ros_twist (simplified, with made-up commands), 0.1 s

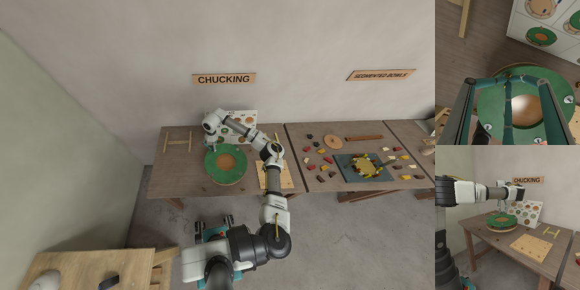R 609 -69 112, 0 0 -100, -30 -95 -1, 3, tips 0 -7 197, 8 5 198, -5 6 197. Base. Head -10 58. Camera 90 -19 1007, 52 -9 -85, -17 -98 0

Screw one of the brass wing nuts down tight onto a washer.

twist: {linear: {x: 0.002, y: 0.004, z: 0.000}, angular: {x: 0.01, y: 0.00, z: -2.06}}
gripper: {position: 0.000}
thumb: {thumb_x: 0.000, thumb_y: -0.010, thumb_z: 0.005}
index: {index_x: 0.011, index_y: 0.004, index_z: 0.005}
middle: {middle_x: -0.018, middle_y: 0.006, middle_z: 0.010}
cmd_vel: {linear: {x: 0.000, y: 0.000}, angular: {z: 0.00}}
head: {pan: 0.00, tilt: 0.00}
